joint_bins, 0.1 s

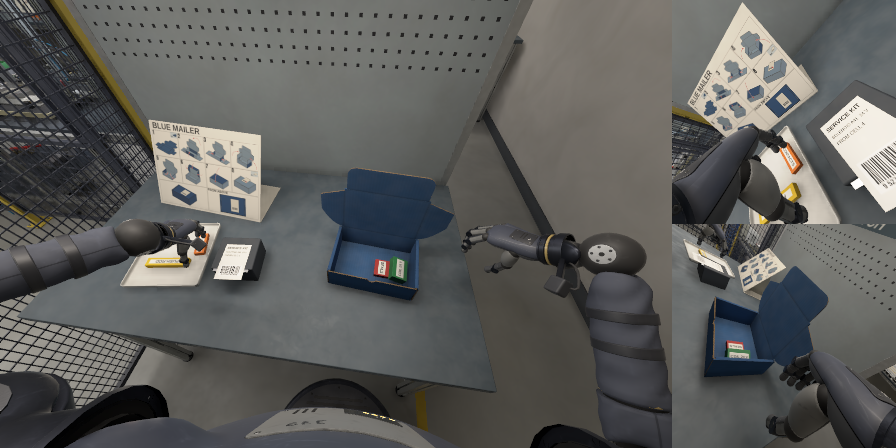R joints -1 36 17 115 69 -81 -35, 456 -318 173, 13 12 -98, 73 66 18, 50, tips 15 14 125, 21 79 125, 4 79 125, -13 79 121, -27 82 109. L joints 50 82 -80 111 33 -47 55, 472 442 105, -2 20 -98, -100 -4 1, 84, tips 15 3 124, 24 -96 126, 7 -96 125, -10 -40 66, -21 -39 59. Torso joints 824. Base. Head 4 51. Camera 126 6 680, 63 5 -78, 8 -100 0

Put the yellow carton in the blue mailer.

128 128 128 128 128 128 128 134 128 128 128 128 128 128 128 128 128 128 128 128 128 128 128 126 132 128 117 133 140 121 224 128 128 128 128 128 128 128 128 128 128 128 128 128 128 128 128 128 128 128 128 128
